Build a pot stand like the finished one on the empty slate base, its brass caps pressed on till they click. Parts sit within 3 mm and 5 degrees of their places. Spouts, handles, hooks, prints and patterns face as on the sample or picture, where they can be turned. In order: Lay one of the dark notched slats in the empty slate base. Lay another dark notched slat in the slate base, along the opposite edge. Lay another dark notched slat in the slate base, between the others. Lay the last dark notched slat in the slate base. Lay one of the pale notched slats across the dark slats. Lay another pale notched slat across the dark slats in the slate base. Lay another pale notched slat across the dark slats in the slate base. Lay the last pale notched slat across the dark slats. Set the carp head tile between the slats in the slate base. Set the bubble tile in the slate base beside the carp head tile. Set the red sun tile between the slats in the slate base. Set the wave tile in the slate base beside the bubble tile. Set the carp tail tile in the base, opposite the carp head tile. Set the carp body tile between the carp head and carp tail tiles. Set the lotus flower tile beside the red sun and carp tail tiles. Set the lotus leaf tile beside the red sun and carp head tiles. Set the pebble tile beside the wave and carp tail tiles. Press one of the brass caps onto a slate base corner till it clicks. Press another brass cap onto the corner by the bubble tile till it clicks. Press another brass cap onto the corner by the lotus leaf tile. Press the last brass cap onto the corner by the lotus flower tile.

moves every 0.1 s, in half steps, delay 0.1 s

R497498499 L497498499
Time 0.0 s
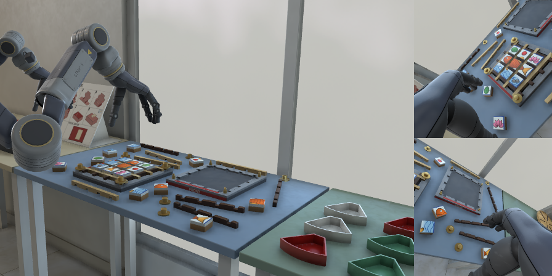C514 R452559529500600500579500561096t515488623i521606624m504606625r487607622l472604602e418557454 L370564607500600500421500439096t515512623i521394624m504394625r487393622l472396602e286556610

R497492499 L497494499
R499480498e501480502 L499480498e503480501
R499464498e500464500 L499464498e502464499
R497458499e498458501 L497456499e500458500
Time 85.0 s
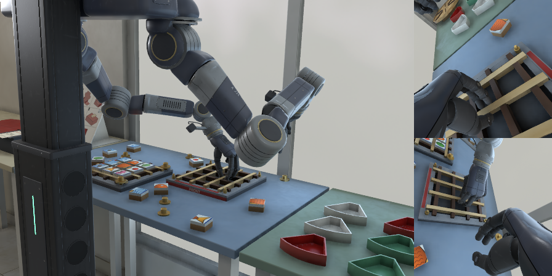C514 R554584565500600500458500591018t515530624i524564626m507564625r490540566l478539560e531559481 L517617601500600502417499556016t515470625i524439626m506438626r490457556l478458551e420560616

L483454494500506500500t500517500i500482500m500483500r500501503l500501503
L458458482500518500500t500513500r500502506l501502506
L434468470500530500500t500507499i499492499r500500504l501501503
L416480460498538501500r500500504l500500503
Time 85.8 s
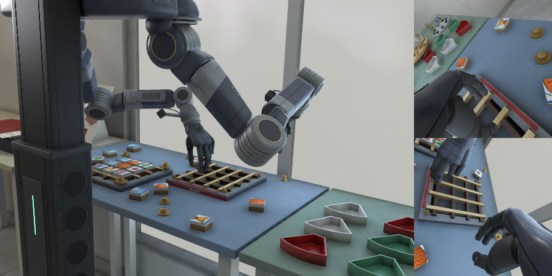C514 R554584565500600500458500591018t515530624i524564626m507564625r490540566l478539560e531559481 L488607587501600501452500588048t515485624i523421625m507422626r490459564l478461558e402563619

L400502453499548503500r500501501
L410506458499542503500
L426512465499534503500r500501501
L450518477498522501500
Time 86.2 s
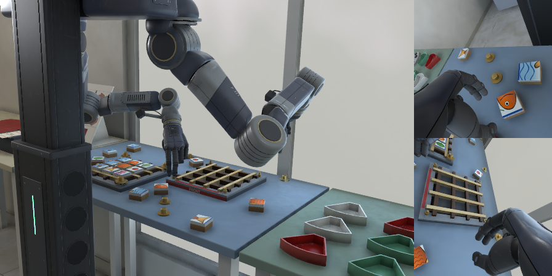C514 R554584565500600500458500591018t515530624i524564626m507564625r490540566l478539560e531559481 L470608579501600501479499598048t515485624i523421625m507422626r490459566l479461559e394565617

L474520489500512500500
L490512495
hold
hold
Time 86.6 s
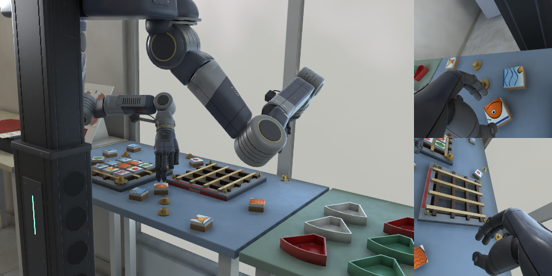C514 R554584565500600500458500591018t515530624i524564626m507564625r490540566l478539560e531559481 L465611576501600501487499599049t515485624i523421625m507422626r490460566l479461559e391567615

hold
L497506499498500501500
L498514501
L498520501
L497524499e503498501
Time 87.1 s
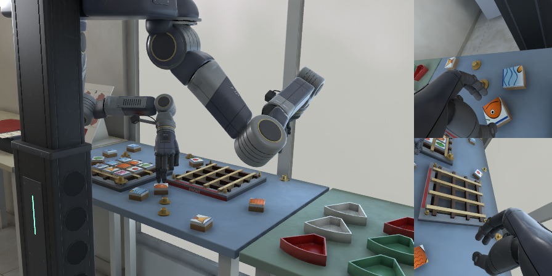C514 R554584565500600500458500591018t515530624i524564626m507564625r490540566l478539560e531559481 L465613576500600500487500599049t515485624i523421625m507422626r490460566l479461559e391567615

L497524499500500500500e503498501
L498522501e503502497
L497516499e502504495
L497510499e501502497
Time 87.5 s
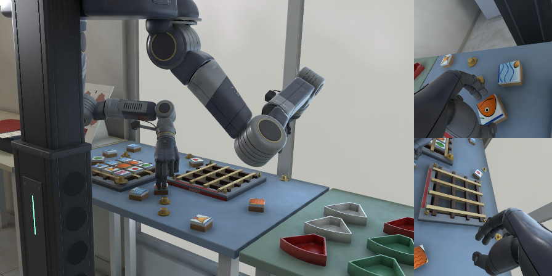C514 R554584565500600500458500591018t515530624i524564626m507564625r490540566l478539560e531559481 L465619577500600500487500599049t515485624i523421625m507422626r490460566l479461559e391568614

Le501502497
hold
L497500499
hold
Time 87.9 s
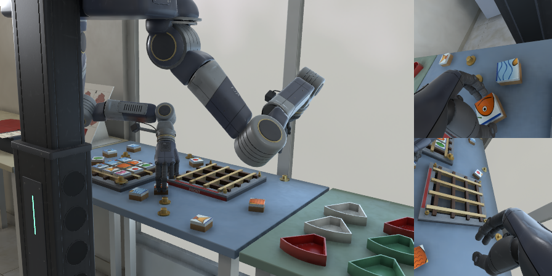C514 R554584565500600500458500591018t515530624i524564626m507564625r490540566l478539560e531559481 L465620576500600500487500599049t515485624i523421625m507422626r490460566l479461559e390568614

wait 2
Lt500495500i500505500m500506499
hold
Lm500505500
Lt500501500i500504500m500499500
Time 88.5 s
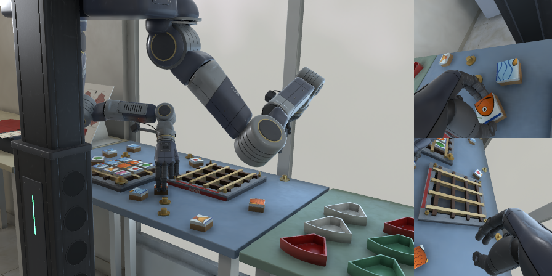C514 R554584565500600500458500591018t515530624i524564626m507564625r490540566l478539560e531559481 L465620576500600500487500599042t515482624i524425625m507425625r490460566l479461559e390568614

Lt500497500i500501500m500501500r500500499
Lt501492499i500502500m500504499r500500497l500500498
L498494501t501490499
L498486501i500504500m500505499r500500497l501500497
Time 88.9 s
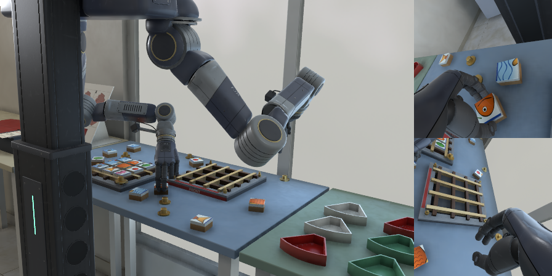C514 R554584565500600500458500591018t515530624i524564626m507564625r490540566l478539560e531559481 L465620576500600500487500599041t515482624i524425625m507426625r490460564l479461558e390568614

L498472501t500491499r500500497
L501456502r500500497l501500498
L511448513501492497500r500500497l500500498
L524446529500480496500
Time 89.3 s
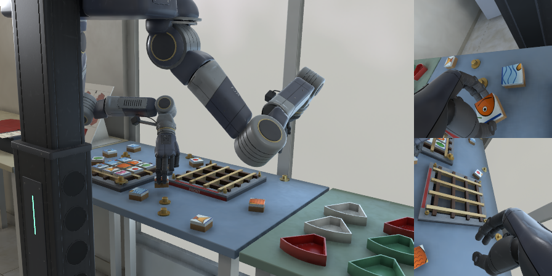C514 R554584565500600500458500591018t515530624i524564626m507564625r490540566l478539560e531559481 L466612577500600500487500599041t515481624i524426626m507426625r491460561l479460555e391567615

L540456547500468494500i499504499r500500497l500500498
L555472564500458494500
L563486572499454492500r499499498l500499498e507494508
L566496575500452489500e507496506
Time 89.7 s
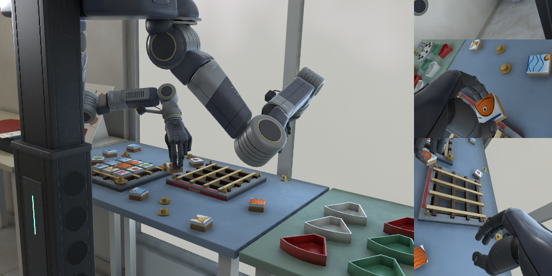C514 R554584565500600500458500591018t515530624i524564626m507564625r490540566l478539560e531559481 L479604591505600500457502590041t515481624i523426625m507426625r490460558l479460553e392565618

L566500575500452489500e511500500
L564502574498452490500t501491499r500499499l500499499e514502499
L559508567496456491500e516502496
L549516558496464491500e515504494
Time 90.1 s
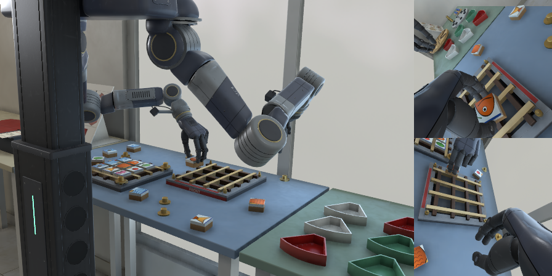C514 R554584565500600500458500591018t515530624i524564626m507564625r490540566l478539560e531559481 L492604606511599502431507572041t515481624i523426625m507426625r490459557l478459552e394565618

L533522541499474492500r500498499e510506494
L516524519500486496500
L504516505
L498506501
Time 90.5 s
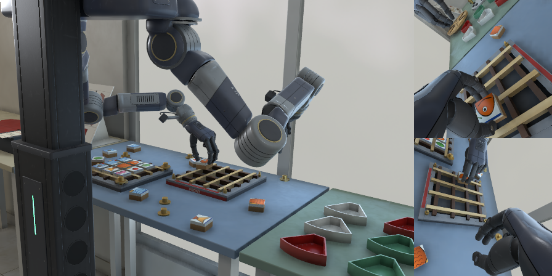C514 R554584565500600500458500591018t515530624i524564626m507564625r490540566l478539560e531559481 L499609613515599502420511559041t515481624i523426625m507426625r490457556l478459551e397566617

L497502499501500497500
hold
hold
L496500500
L496504500
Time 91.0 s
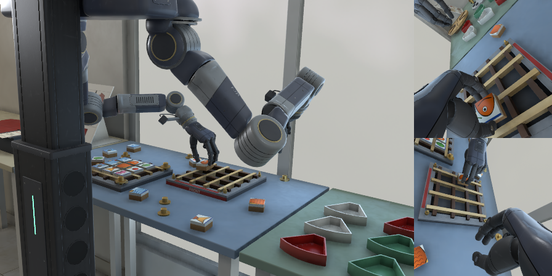C514 R554584565500600500458500591018t515530624i524564626m507564625r490540566l478539560e531559481 L499610613516599502420511559041t515481624i523426625m507426625r490457556l478459551e397566616

L496508500
L495510498
L492508497
L490506497
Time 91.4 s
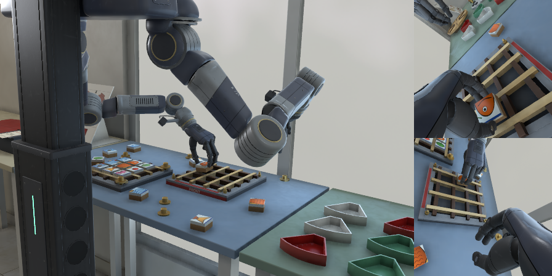C514 R554584565500600500458500591018t515530624i524564626m507564625r490540566l478539560e531559481 L499611613516599502420511559041t515481624i523426625m507426625r490457556l478459551e396567615

L495506498498502505500
L502506499497502514500
L504508500496500517500
L507512502498500516500
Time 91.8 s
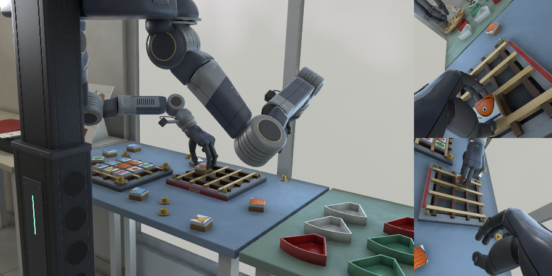C514 R554584565500600500458500591018t515530624i524564626m507564625r490540566l478539560e531559481 L498613613509600501420507560041t515481624i523426625m507426625r490457556l478459551e400565617

L504510500499500513500
L502508499499500509500
hold
hold
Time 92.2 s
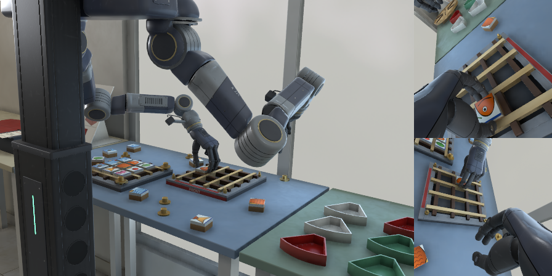C514 R554584565500600500458500591018t515530624i524564626m507564625r490540566l478539560e531559481 L499616613500600499420501560041t515481624i523426625m507426625r490457556l478459551e404563619

hold
Lt500496500i500502500m500502500
L497496499t500499500i500501500m500501500
L497488499t500501500i500498500m500499500
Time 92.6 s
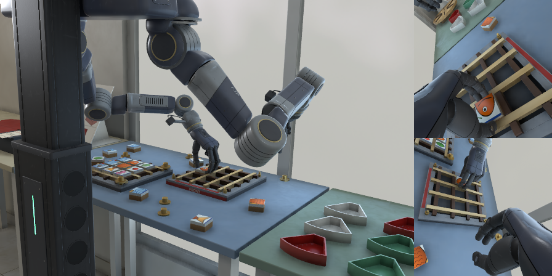C514 R554584565500600500458500591018t515530624i524564626m507564625r490540566l478539560e531559481 L499616613500600499420500560042t515482625i523425625m507425626r490457556l478459551e404563619

L496480500t500503500i500497500m500497500
L493470505500496500500t500503500i500496500m500496500
L486464514500492500500i500498500r500500501l500500501
L468470532500484500500r500502504l500500503
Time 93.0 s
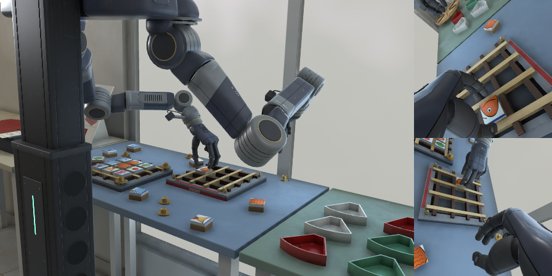C514 R554584565500600500458500591018t515530624i524564626m507564625r490540566l478539560e531559481 L498611614500600499419501558048t515485625i524422625m507422626r490457556l478459551e403562620

L450480552500472500500r500501503l500501503e446504500
L437490568500464500500r500502506l501502505
L428496578500458500500l500501503
L424498579500456500500r500500504l500500503
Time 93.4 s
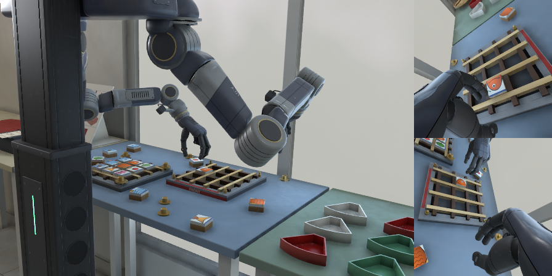C514 R554584565500600500458500591018t515530624i524564626m507564625r490540566l478539560e531559481 L485607629500600499406501534049t515486625i524422625m507421626r490460562l478460556e388565618

L424498579501456502500r500500502l500500502e445510474
L426498581501458502500r500500502e451506479
L426500581500458500500r500500502e459506478
L426500581500458500500r500500502l501500501e465506477
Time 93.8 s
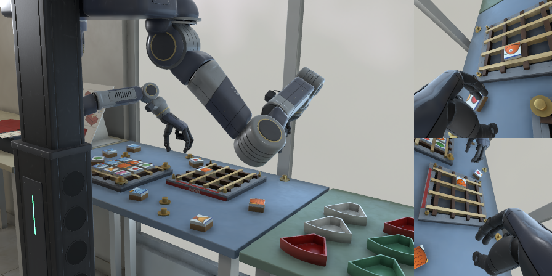C514 R554584565500600500458500591018t515530624i524564626m507564625r490540566l478539560e531559481 L470607645500600500400500505049t515486625i524422625m507421626r490460565l478460558e379567613

L426500581501456502500e471502481
L426500579501456502500e475500486
L425498581500458500500l500501501e479500491
L425498581500458500500e483498496
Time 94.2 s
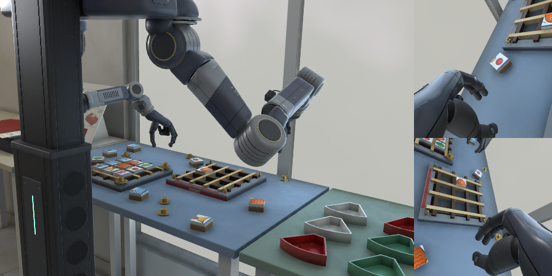C514 R554584565500600500458500591018t515530624i524564626m507564625r490540566l478539560e531559481 L452607666501600499405500468049t515486625i524422625m507421626r490459566l479461559e371568608

L426500579501456502500e487494499
L426500579503456501500e489492504
L426498581503458501500
L426500581500458500500
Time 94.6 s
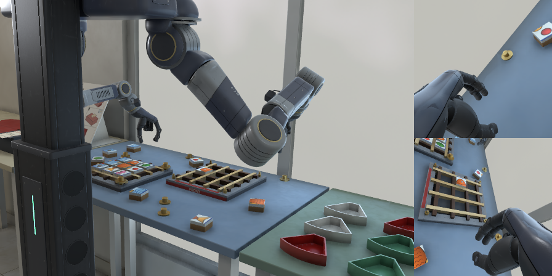C514 R554584565500600500458500591018t515530624i524564626m507564625r490540566l478539560e531559481 L438607682500600500419500441049t515486625i524422625m507421626r490460566l479461560e368567608

L429502577500458500500
L437506568503462501500
L447510555503468501500
L466514535500480500500e501488513
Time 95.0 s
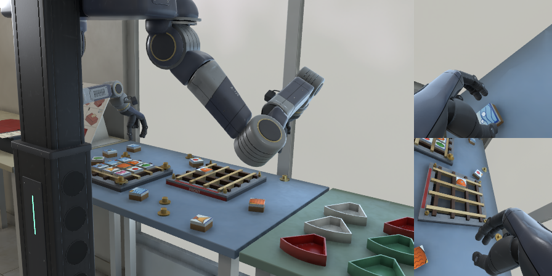C514 R554584565500600500458500591018t515530624i524564626m507564625r490540566l478539560e531559481 L423608699500600500441500420049t515486625i524422625m507421626r490460566l479461560e368564611

L484516515500492500500
L495510504
hold
hold
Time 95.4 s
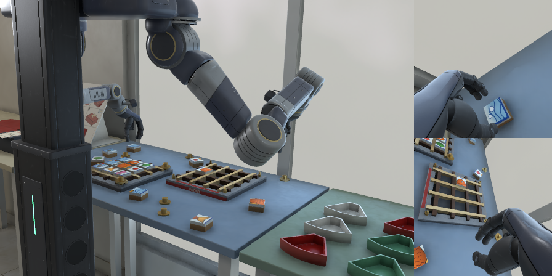C514 R554584565500600500458500591018t515530624i524564626m507564625r490540566l478539560e531559481 L420611702500600500446500416049t515486625i523422625m507421626r490460566l479461560e368563612

L499498496
hold
L499502498500498500500
L499510498
L499516498
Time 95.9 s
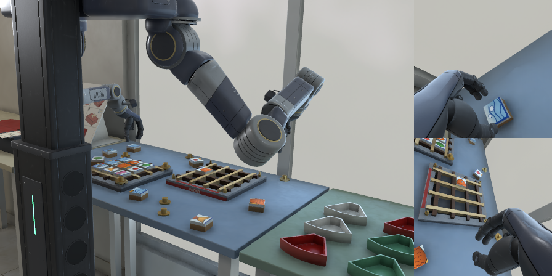C514 R554584565500600500458500591018t515530624i524564626m507564625r490540566l478539560e531559481 L419612702500600500446500416049t515486625i523422625m507421626r490460566l479461560e368563612

L499520498
L501522497
L501524497
L499518498
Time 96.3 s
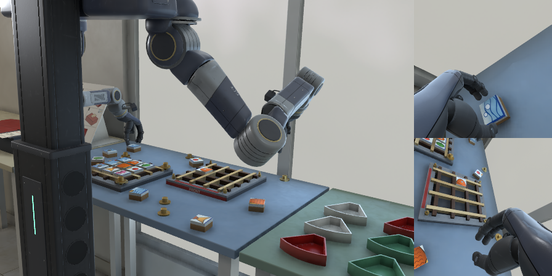C514 R554584565500600500458500591018t515530624i524564626m507564625r490540566l478539560e531559481 L420617702500600499446500416049t515486625i523422625m507421626r490460566l479461560e370564611

L497512499
L497506499
L499502498
L499500498
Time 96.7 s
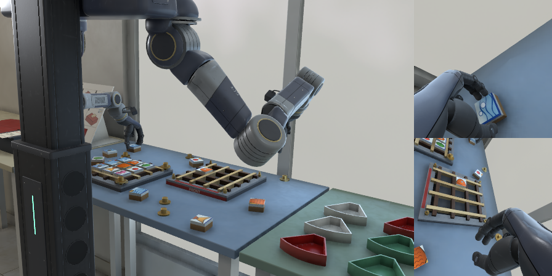C514 R554584565500600500458500591018t515530624i524564626m507564625r490540566l478539560e531559481 L419619702500600500446500416049t515486625i524422625m507421626r490460566l479461560e370565611

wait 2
Lt500495500i500505500m500506500
hold
Lt500495500i500505500m500506500
Lt500499500i500501500m500502500
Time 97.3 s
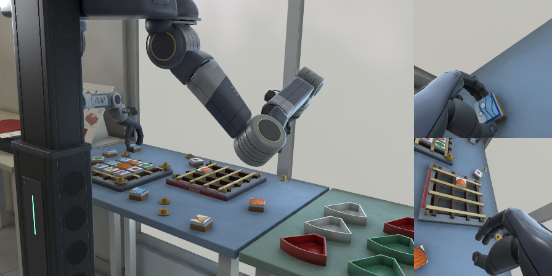C514 R554584565500600500458500591018t515530624i524564626m507564625r490540566l478539560e531559481 L420620702500600500446500416042t515483625i524426626m507426626r490460566l479461560e370565611

Lt500495499i500502500m499503499r500500499l500500499
Lt500490498i500504499m499505498r500500497l501500497
L499494498
L499484498t500490498i500505499m500505498r500500497l501499497
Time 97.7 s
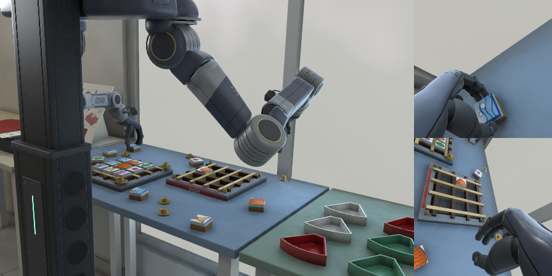C514 R554584565500600500458500591018t515530624i524564626m507564625r490540566l478539560e531559481 L420620702500600500446500416041t515482624i524426625m506426626r490460564l479461558e370565611

L500466496503500501500m500505499r500500497l501500497
L503448492503502501500t501490499l500500498
L516442474500510500500r500500497l500500498
L532446451500522500500e483496496
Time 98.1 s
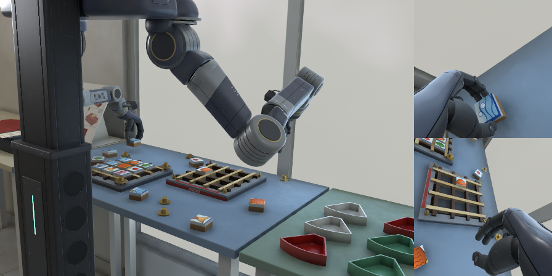C514 R554584565500600500458500591018t515530624i524564626m507564625r490540566l478539560e531559481 L420611701500600501445501416041t515482624i524426625m506426626r491460561l479461555e369564611

L548460430500532500500r500500497l500499498
L559478414498540501500
L565492408498544501500
L566498405500544500500r499499498l500499499
